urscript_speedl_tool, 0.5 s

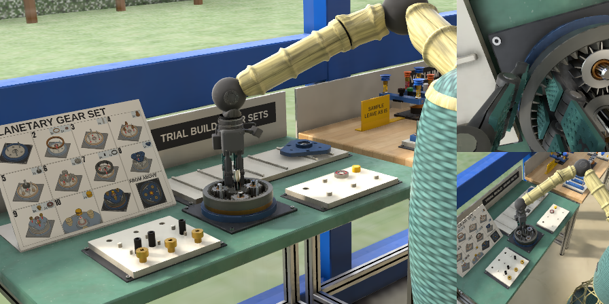R -18 561 1639, -1 100 -1, 11 -1 -99, 22. Camera 615, -2 28 96, 100 6 0

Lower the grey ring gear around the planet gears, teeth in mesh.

speedl(in_tool([-0.001, 0.000, 0.005, 0.03, 0.00, -0.01]), a=5)
rq_move(172)
